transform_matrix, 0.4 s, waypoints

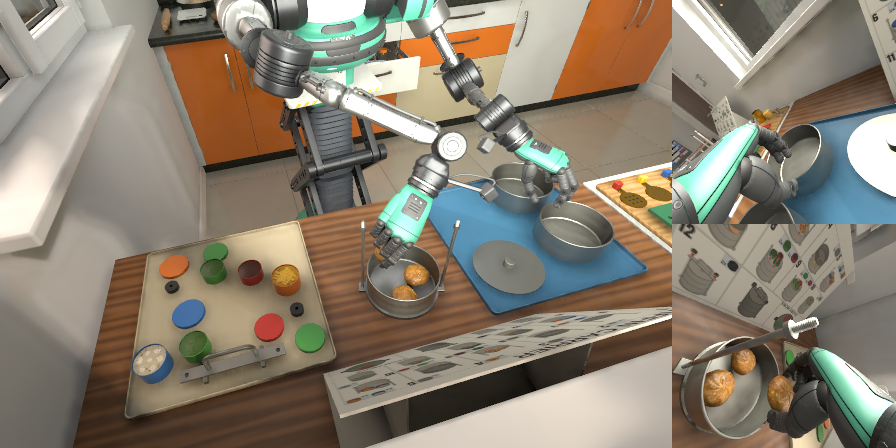R 594 -95 98, -26 -29 -92, 73 -69 1, 30, tips 15 15 124, 16 77 125, 6 44 72, -10 40 65, -21 39 58. L 585 295 91, 29 16 -94, -81 -49 -33, 30, tips 15 -24 124, 24 -69 125, 6 -70 125, -10 -40 66, -21 -39 59. Base. Camera 987 -325 624, -68 22 -70, 35 94 -5
right matrix: 0.638 0.726 -0.259 0.594 0.665 -0.688 -0.291 -0.095 -0.389 0.014 -0.921 0.098; gripper: 0.030; thumb: 0.015 0.015 0.124; index: 0.016 0.077 0.125; middle: 0.006 0.044 0.072; ring: -0.010 0.040 0.065; little: -0.021 0.039 0.058
left matrix: 0.518 -0.805 0.289 0.585 -0.855 -0.492 0.162 0.295 0.012 -0.331 -0.944 0.091; gripper: 0.030; thumb: 0.015 -0.024 0.124; index: 0.024 -0.069 0.125; middle: 0.006 -0.070 0.125; ring: -0.010 -0.040 0.066; little: -0.021 -0.039 0.059
base: 0.000 0.000 0.000

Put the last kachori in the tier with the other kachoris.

right matrix: 0.638 0.726 -0.255 0.594 0.666 -0.687 -0.290 -0.095 -0.386 0.015 -0.922 0.088; gripper: 0.028; thumb: 0.016 0.016 0.124; index: 0.016 0.076 0.125
left matrix: 0.518 -0.805 0.289 0.585 -0.855 -0.492 0.162 0.295 0.012 -0.331 -0.943 0.091; gripper: 0.031; index: 0.024 -0.070 0.125
